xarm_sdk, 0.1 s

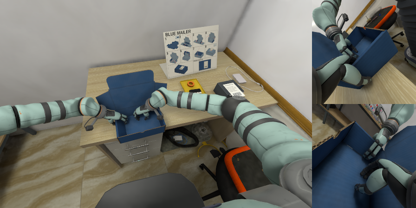R 484 -26 15, 0 1 -100, 25 97 1, 25, tips 13 20 104, 18 58 106, 4 58 105. L 473 103 20, 0 0 -100, -8 100 0, 35, tips 13 -29 105, 18 -77 105, 3 -77 106. Base. Head -12 47. Camera 122 -16 620, 59 -14 -80, -21 -98 2
right.set_servo_cartesian([483.6, -26.5, 15.2, 179.6, 0.0, 165.5])
right.set_gripper_position(269)
right.move_thumb(12.7, 20.0, 104.5)
right.move_index(17.8, 58.3, 105.6)
right.move_middle(3.7, 57.9, 105.2)
left.set_servo_cartesian([472.7, 102.9, 19.9, -179.9, -0.2, -175.7])
left.set_gripper_position(368)
left.move_thumb(13.1, -29.4, 105.0)
left.move_index(18.2, -77.1, 105.5)
left.move_middle(3.4, -76.7, 105.6)
base.move(0.0, 0.0, 0.0)
head.move(-12.0, 46.9)

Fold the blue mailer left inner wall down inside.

right.set_servo_cartesian([483.0, -28.6, 4.1, 180.1, 0.1, 165.5])
right.set_gripper_position(241)
right.move_thumb(13.7, 22.3, 104.4)
right.move_index(16.8, 58.3, 105.6)
left.set_servo_cartesian([473.7, 103.0, 18.6, -180.0, -0.3, -175.7])
left.set_gripper_position(280)
left.move_thumb(13.1, -36.4, 102.0)
left.move_index(17.2, -72.1, 105.5)
left.move_middle(3.4, -73.7, 104.6)
